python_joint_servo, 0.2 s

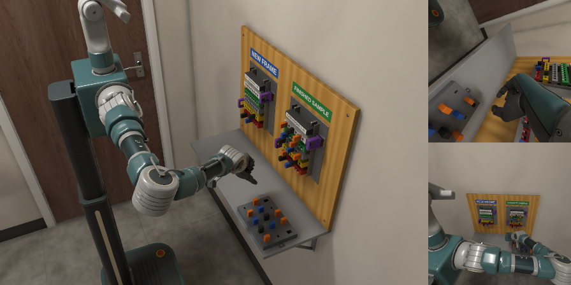R joints 26 87 -50 120 86 -30 -77, 456 -288 1024, 61 -18 -78, 3 98 -20, 10, tips 15 29 124, 15 65 126, 6 44 74, -10 41 66, -21 39 60. Torso joints 836. Base. Camera 10 -1183 1974, 26 74 -62, 94 -35 -3
arm.servo_j([0.460, 1.525, -0.868, 2.099, 1.494, -0.515, -1.344])
arm.gripper.move(0.010)
arm.move_thumb(0.015, 0.029, 0.124)
arm.move_index(0.015, 0.065, 0.126)
arm.move_middle(0.006, 0.044, 0.074)
arm.move_ring(-0.010, 0.041, 0.066)
arm.move_little(-0.021, 0.039, 0.060)
torso.move(0.836)
base.move(0.000, 0.000, 0.000)

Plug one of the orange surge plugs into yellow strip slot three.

arm.servo_j([0.491, 1.458, -0.846, 1.954, 1.757, -0.709, -1.534])
arm.move_index(0.015, 0.064, 0.126)
